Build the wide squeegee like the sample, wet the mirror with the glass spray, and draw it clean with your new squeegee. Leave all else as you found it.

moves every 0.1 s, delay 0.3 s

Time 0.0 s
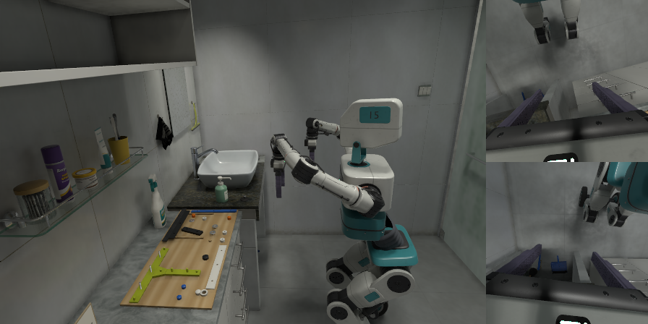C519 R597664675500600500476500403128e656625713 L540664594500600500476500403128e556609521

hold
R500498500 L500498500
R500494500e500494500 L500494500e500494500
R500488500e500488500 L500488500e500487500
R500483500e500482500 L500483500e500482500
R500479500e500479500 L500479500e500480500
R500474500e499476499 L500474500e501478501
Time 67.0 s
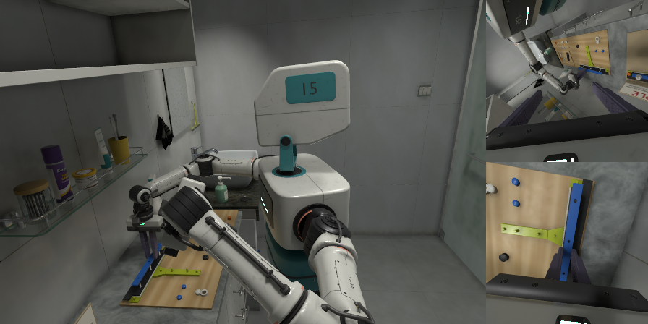C519 R402678492500600500401500512020e456605545 L459588408472548583469577445128e533596322

R500505500
R500505500e500499500
R500505500e500498500
R500504500
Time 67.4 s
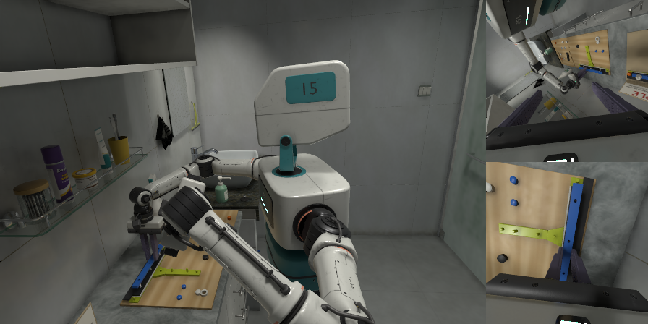C519 R402680492500600500401500512020e456606545 L459588408472548583469577445128e533596322

R500505500
R500505500
R500505500
R500505500
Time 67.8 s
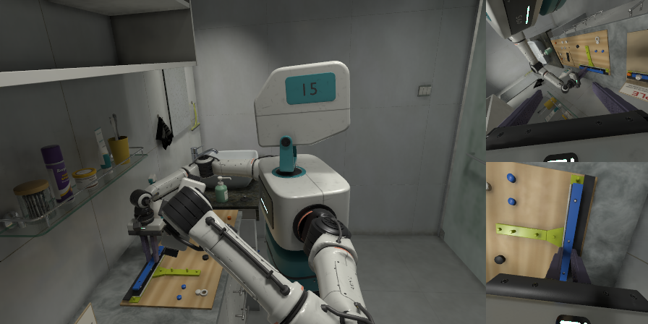C519 R402683492500600500401500512020e456606545 L459588408472548583469577445128e533597322

R500506500
R500505500
R500504500
R500503500
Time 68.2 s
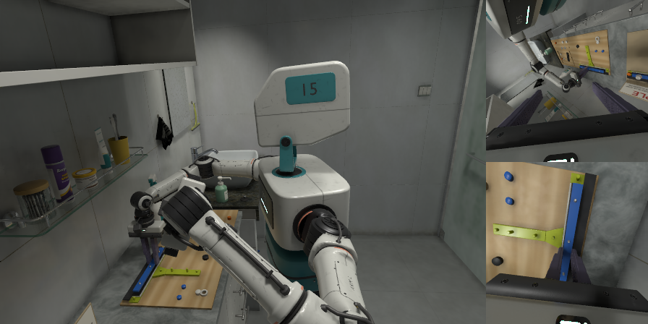C519 R402685492500600500401500512020e456607544 L459588408472548583469577445128e533597322

R500502501500500499500
hold
hold
R500500500
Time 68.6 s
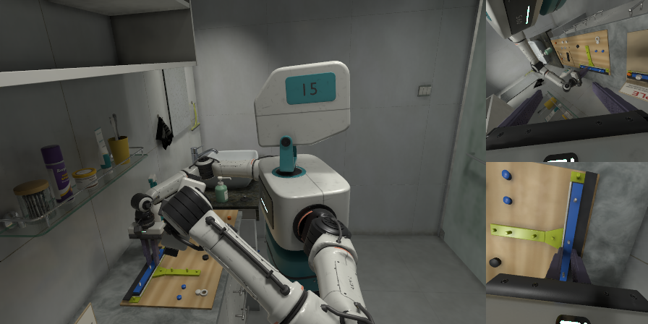C519 R402686492499600500401499512020e456608544 L460588408472548583469577445128e533597322

hold
hold
hold
R500500500500500500510
R500500500500500500509
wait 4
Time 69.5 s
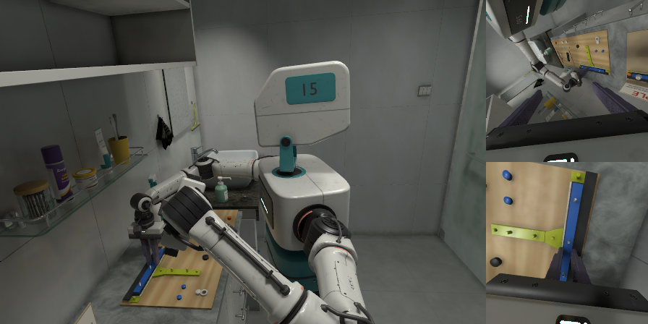C519 R402686492500600500401500512020e455608544 L459588408472548583469577445128e533597322

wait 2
R500498500
R500490500
R500481501
R501473502
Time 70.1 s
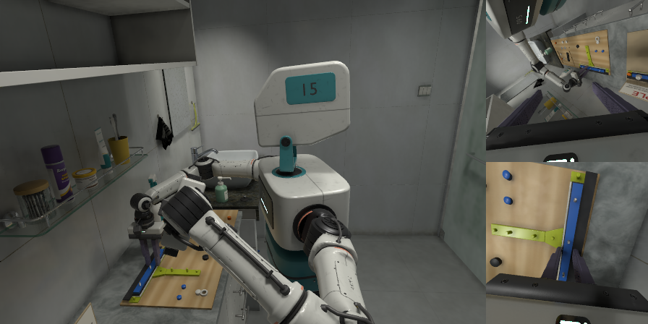C519 R402686492500600500401500512029e455608544 L459588408472548583469577445128e533597322

R501468504500500500513
R503470513
R506476523
R509485535
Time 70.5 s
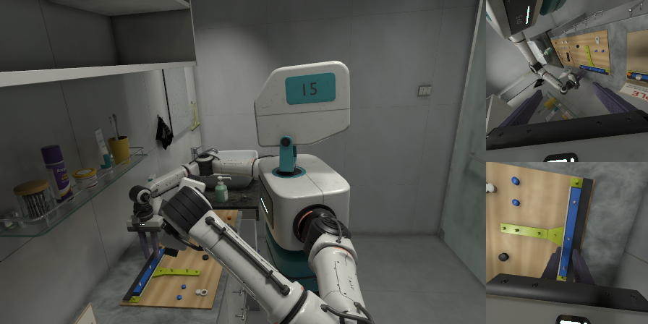C519 R403677492500600500401500512029e456605545 L459588408472548583469577445128e533597322

R511493545
R512498551
R513500554
R514501555
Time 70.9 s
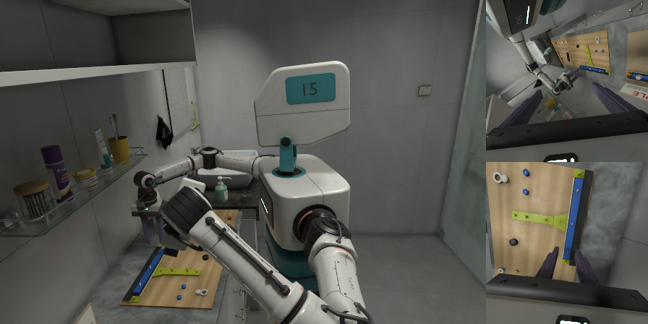C519 R405668502500600500401500512042e460600554 L459588408472548583469577445128e533597322

R514501555
R513500554
R513500554
R513500554e530498523
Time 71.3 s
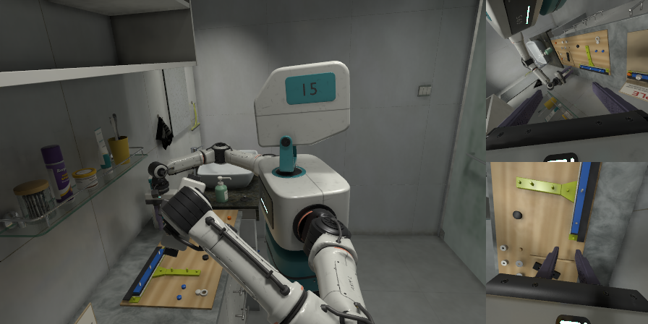C519 R412668528500600499401500512042e471601570 L459588408472548583469577445128e533597322

R513501555
R513501554
R513501553
R511504547
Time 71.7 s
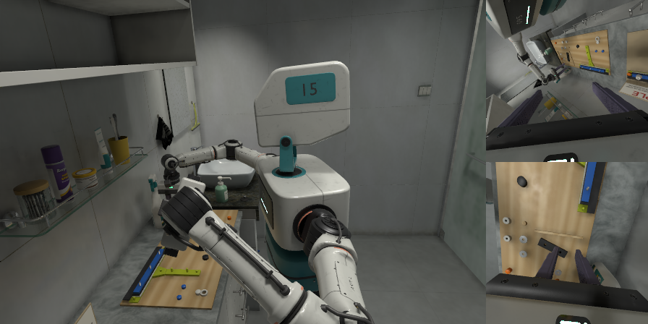C519 R417668549500600499401500512042e485602582 L459588408472548583469577445128e533597322

R510509540
R507515528
R504519516
R502520507
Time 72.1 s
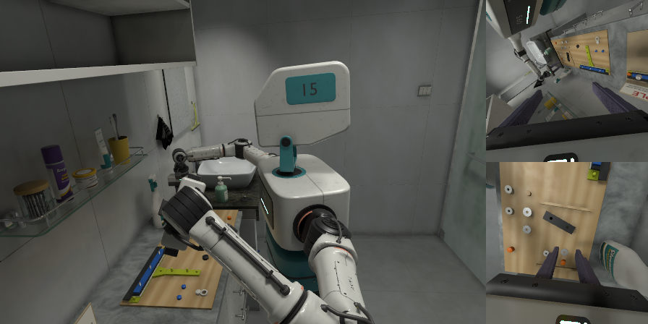C519 R423669573500600499401500512042e496603588 L460588408472548583469577445128e533597322

R500518502
R499513500
R499507500
hold
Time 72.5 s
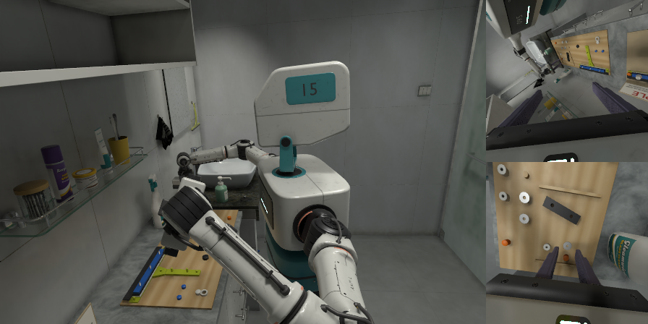C519 R425677580500600500401500512042e500605590 L459588408472548583469577445128e533597322

hold
hold
R500504499
R500508499
R501515499500499500500
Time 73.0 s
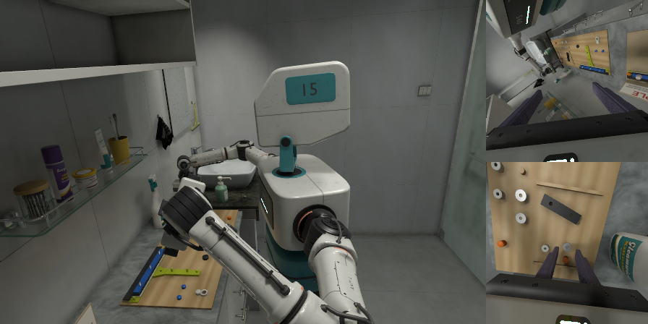C519 R425680580500600500401500512042e499605590 L459588408472548583469577445128e533597322

R500519499
R500518500
R500513500
R500508500
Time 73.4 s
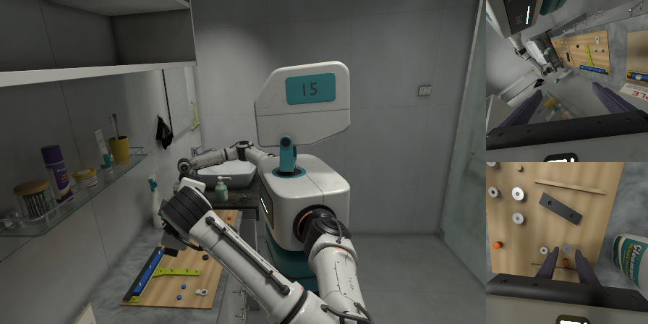C519 R425685579500600500401500511042e499606590 L459588408472548583469577445128e533597322

R500504500
hold
hold
R500500500500500500479
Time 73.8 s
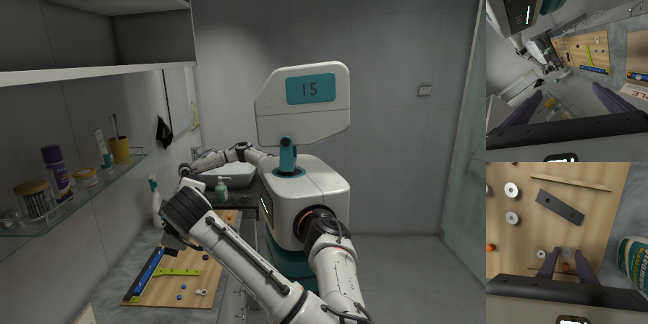C519 R425690579500600500401500511042e498607589 L459588408472548583469577445128e533597322

hold
hold
hold
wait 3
R500499500
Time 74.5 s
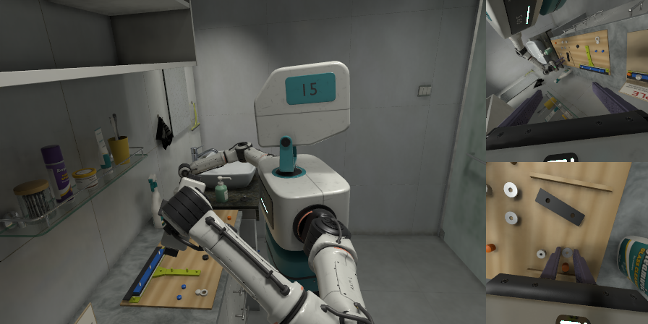C519 R425690579500600500401500511031e498607589 L459588408472548583469577445128e533597322

R500496500
R500488500
R500480500
R500472500
R500467498
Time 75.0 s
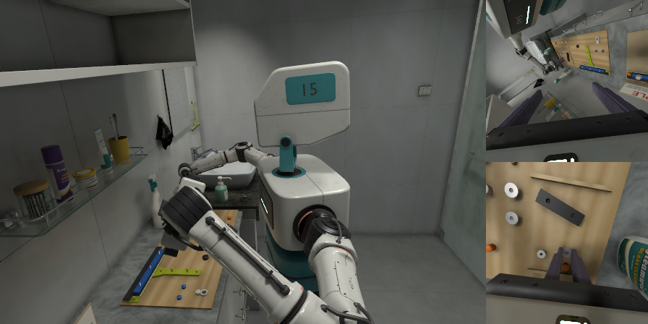C519 R425689579500600500401500511021e498607589 L459588408472548583469577445128e533597322

R498466493
R497471486
R495479475e490492494
R492487464
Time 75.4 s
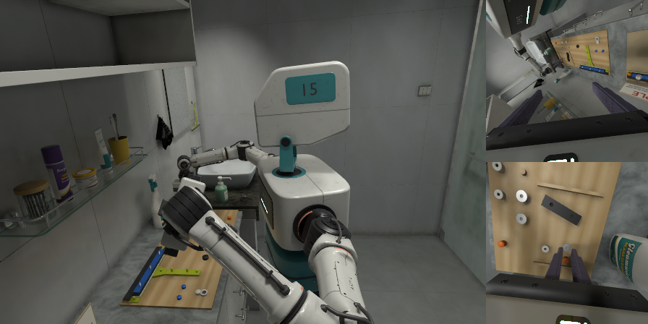C519 R425678579500600500401500511021e500605590 L459588408472548583469577445128e533597322

R491494456
R490498450
R489500448
R489500448
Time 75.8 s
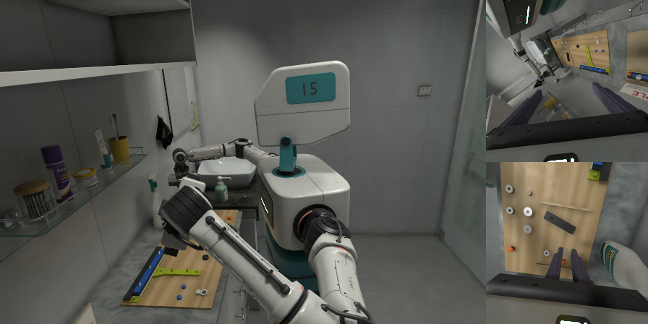C519 R423668569500600500401500511021e495603588 L460588408472548583469577445128e533597322

R490500448
R490500448e474494478
R489500448
R488499448500501501500
